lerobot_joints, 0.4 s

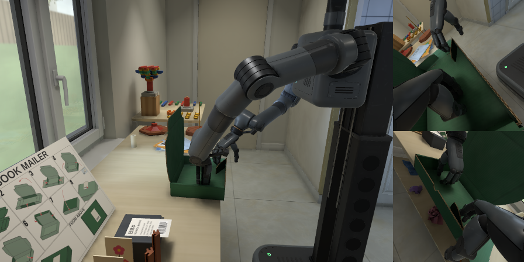R joints -9 45 -47 120 3 -53 39, 381 -146 743, -8 -3 -100, 93 36 -8, 75, tips 17 1 123, 28 92 125, 6 93 124, -17 93 121. L joints 73 36 -121 73 -38 23 100, 477 49 722, 0 19 -98, 1 98 19, 20, tips 17 -28 124, 25 -65 124, 6 -65 124, -14 -65 121. Torso joints 688. Base. Camera 467 1025 1242, 5 -96 -29, -100 -6 1
{"right_j1.pos": -8.9, "right_j2.pos": 45.3, "right_j3.pos": -46.8, "right_j4.pos": 120.3, "right_j5.pos": 2.6, "right_j6.pos": -52.9, "right_j7.pos": 39.3, "right_grip.pos": 78, "right_thumb_x.pos": 17.1, "right_thumb_y.pos": 1.3, "right_thumb_z.pos": 123.4, "right_index_x.pos": 27.7, "right_index_y.pos": 92.3, "right_index_z.pos": 124.9, "right_middle_x.pos": 5.6, "right_middle_y.pos": 92.6, "right_middle_z.pos": 124.5, "right_ring_x.pos": -16.7, "right_ring_y.pos": 92.8, "right_ring_z.pos": 120.9, "left_j1.pos": 73.2, "left_j2.pos": 36.3, "left_j3.pos": -120.6, "left_j4.pos": 73.4, "left_j5.pos": -37.8, "left_j6.pos": 22.7, "left_j7.pos": 100.2, "left_grip.pos": 21, "left_thumb_x.pos": 16.7, "left_thumb_y.pos": -28.3, "left_thumb_z.pos": 123.7, "left_index_x.pos": 25.2, "left_index_y.pos": -65.0, "left_index_z.pos": 124.2, "left_middle_x.pos": 5.6, "left_middle_y.pos": -65.2, "left_middle_z.pos": 124.4, "left_ring_x.pos": -14.2, "left_ring_y.pos": -65.2, "left_ring_z.pos": 120.9, "t1.pos": 687.9, "forward.pos": 0.0, "left.pos": 0.0, "turn_left.pos": 0.0}

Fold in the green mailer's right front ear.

{"right_j1.pos": -7.6, "right_j2.pos": 48.5, "right_j3.pos": -44.3, "right_j4.pos": 122.8, "right_j5.pos": 7.7, "right_j6.pos": -54.1, "right_j7.pos": 38.0, "right_grip.pos": 78, "right_thumb_x.pos": 17.2, "right_thumb_y.pos": 1.2, "right_thumb_z.pos": 123.4, "right_index_x.pos": 27.5, "right_index_y.pos": 92.2, "right_index_z.pos": 124.9, "right_middle_x.pos": 5.6, "right_middle_y.pos": 92.8, "right_middle_z.pos": 124.5, "right_ring_x.pos": -17.1, "right_ring_y.pos": 92.6, "right_ring_z.pos": 120.9, "left_j1.pos": 72.4, "left_j2.pos": 35.1, "left_j3.pos": -121.4, "left_j4.pos": 71.7, "left_j5.pos": -38.0, "left_j6.pos": 22.4, "left_j7.pos": 100.2, "left_grip.pos": 30, "left_thumb_x.pos": 16.8, "left_thumb_y.pos": -28.1, "left_thumb_z.pos": 123.7, "left_index_x.pos": 26.2, "left_index_y.pos": -81.0, "left_index_z.pos": 127.2, "left_middle_x.pos": 5.6, "left_middle_y.pos": -65.3, "left_middle_z.pos": 124.4, "left_ring_x.pos": -13.8, "left_ring_y.pos": -64.8, "left_ring_z.pos": 120.2, "t1.pos": 687.1, "forward.pos": 0.0, "left.pos": 0.0, "turn_left.pos": 0.0}
